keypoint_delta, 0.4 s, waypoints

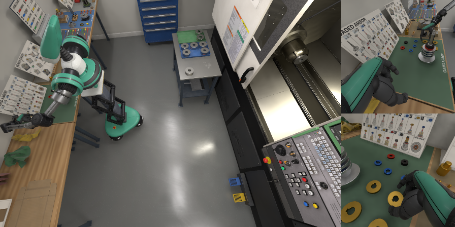R -1243 1332 1015, 15 86 -49, -96 0 -29, 32, tips 15 14 125, 15 79 125, 6 44 75, -10 40 66, -22 39 59. L -1257 1160 514, 37 87 33, 67 -1 -74, 35, tips 15 -13 125, 15 -81 125, 7 -44 74, -10 -41 66, -21 -39 60. Base. Camera 1361, -2 90 43, 100 2 0

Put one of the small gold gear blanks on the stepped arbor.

R500510500503501502494501500t500500500i500500500m500500500r500500500l500500500 L500500500497499503503499497t500500500i500500500m500500500r500500500l500500500
